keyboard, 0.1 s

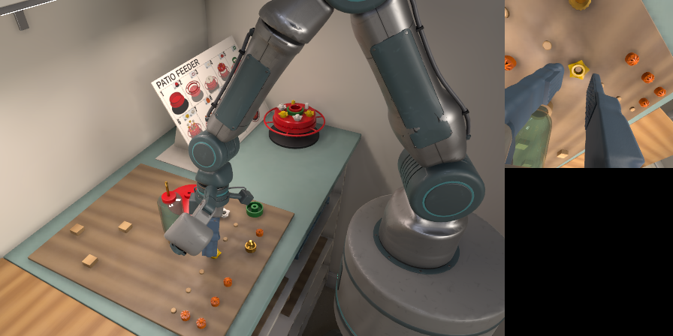R -102 648 553, -10 98 -16, 0 -16 -99, 35. Base. Camera 694, -1 61 79, 100 1 0

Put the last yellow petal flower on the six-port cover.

> a1 f6
